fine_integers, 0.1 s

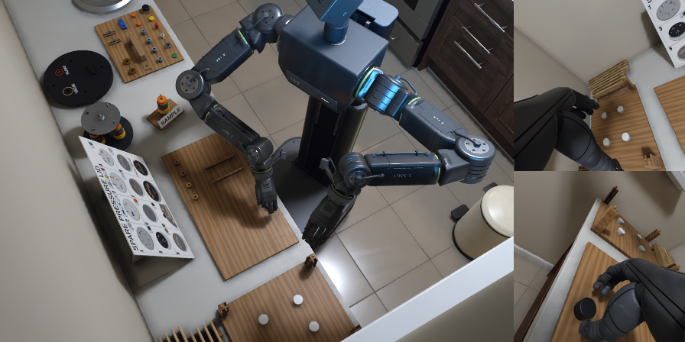R 411 74 46, 0 0 -100, 59 81 0, 44, tips 12 11 104, 20 67 105, 6 67 105, -8 34 55, -18 33 50. L 482 280 316, 0 0 -100, -100 0 0, 81, tips 13 10 103, 18 -89 104, 3 -90 105, -11 -90 102, -24 -88 86. Base. Camera 969 443 1515, -37 -28 -88, -63 77 2
41104,7388,4637,9707,29844,26,4393,1244,1072,10419,2027,6734,10542,565,6716,10503,-844,3387,5546,-1801,3269,5007,48239,27950,31574,22208,-22199,-24,8060,1264,1034,10330,1774,-8906,10425,335,-8956,10524,-1054,-9009,10211,-2367,-8789,8573,0,0,0

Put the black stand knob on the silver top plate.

41128,7359,4174,9708,29845,26,4354,1247,1176,10419,2025,6637,10540,567,6655,10485,-845,3386,5554,-1758,3273,4945,48239,27934,31582,22211,-22201,-32,8060,1264,1034,10330,1774,-8906,10424,335,-8956,10524,-1054,-9009,10211,-2367,-8790,8573,6,7,1
